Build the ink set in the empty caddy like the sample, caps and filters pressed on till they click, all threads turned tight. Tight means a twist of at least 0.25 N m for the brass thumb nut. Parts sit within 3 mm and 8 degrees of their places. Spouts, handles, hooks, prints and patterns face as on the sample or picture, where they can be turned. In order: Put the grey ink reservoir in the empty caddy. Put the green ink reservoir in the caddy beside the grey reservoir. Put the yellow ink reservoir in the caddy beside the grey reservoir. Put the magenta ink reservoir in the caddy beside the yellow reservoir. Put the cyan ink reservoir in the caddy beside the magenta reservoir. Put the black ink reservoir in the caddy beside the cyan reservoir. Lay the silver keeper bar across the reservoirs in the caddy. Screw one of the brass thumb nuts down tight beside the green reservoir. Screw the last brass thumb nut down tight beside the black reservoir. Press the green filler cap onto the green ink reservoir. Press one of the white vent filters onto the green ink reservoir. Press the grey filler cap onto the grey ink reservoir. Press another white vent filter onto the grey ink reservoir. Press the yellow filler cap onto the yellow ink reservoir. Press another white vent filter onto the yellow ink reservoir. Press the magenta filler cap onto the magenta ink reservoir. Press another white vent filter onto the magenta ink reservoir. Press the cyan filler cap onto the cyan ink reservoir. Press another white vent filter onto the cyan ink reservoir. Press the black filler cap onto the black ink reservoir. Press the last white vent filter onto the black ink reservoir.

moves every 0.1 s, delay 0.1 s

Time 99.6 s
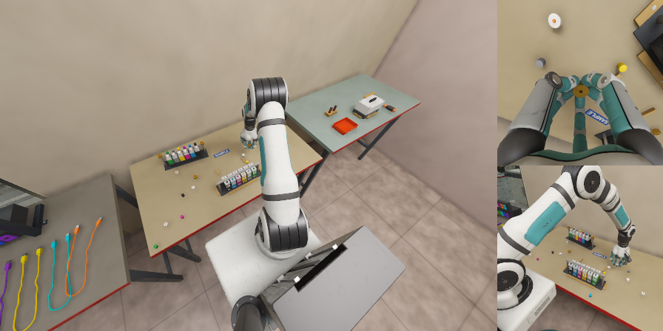C554 R504691432500600500408500462020t500485647i516495647m511515647r488516646l483495646e516559357

R513473461499466500500t500517490i477509485m485479485r515481486l521505487
R514476460499466500500t500518490i476509484m485478484r516481485l522505486
R514479459500467500500
R513484459500470500500i477510484
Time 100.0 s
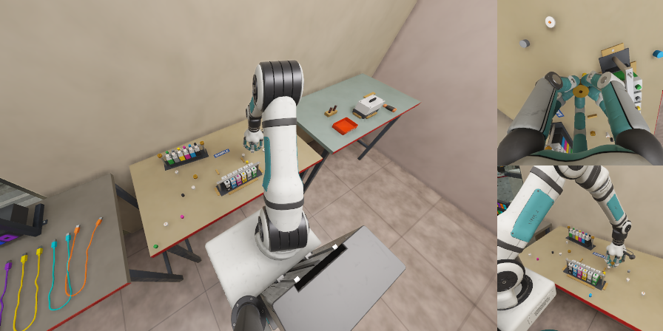C554 R511678414500600500442500418019t500485647i515495647m510515647r488516646l483495646e521541340

R513489461499474500500
R510495470499482500500
R507500480499490500500t500515491i480509487m487481487r515484488l519504489
R504502489499495500500t500513492i482508489m489483489r513486490l517503490
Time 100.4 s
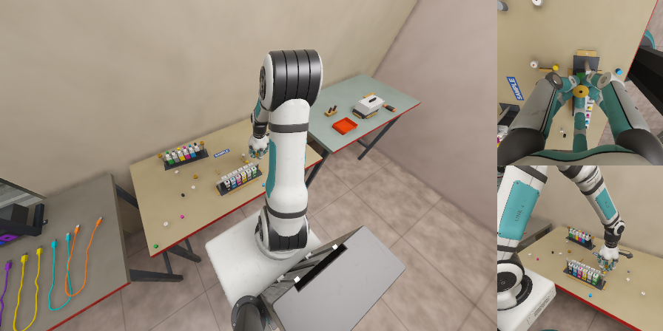C554 R515674400500600500472500404019t500485647i515495647m511515647r488516646l483495646e523535332

R503501494t500513493i483508489l516503491
Rr513486490
hold
hold
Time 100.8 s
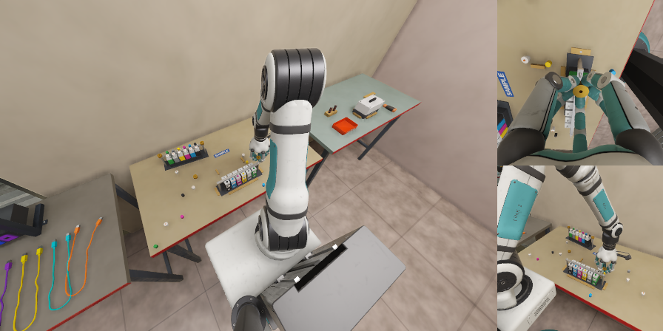C554 R516675397500600499475499403020t500485647i516495647m511515647r488516646l483495646e523535331

R500501499
R500502500
R501505500
R502508501501500500500
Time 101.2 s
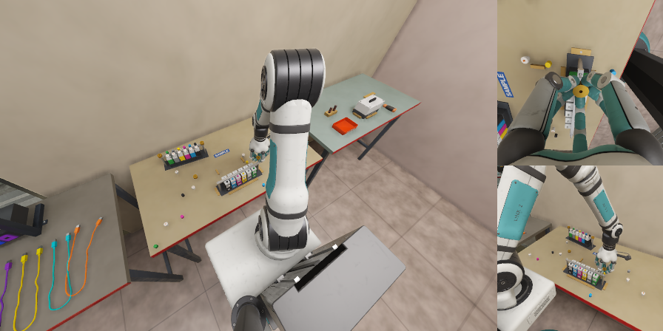C554 R516676398500600499475499403020t500485647i516495647m511515647r488516646l483495646e523536332

R502510501
R501511500
R501511499
R501509499
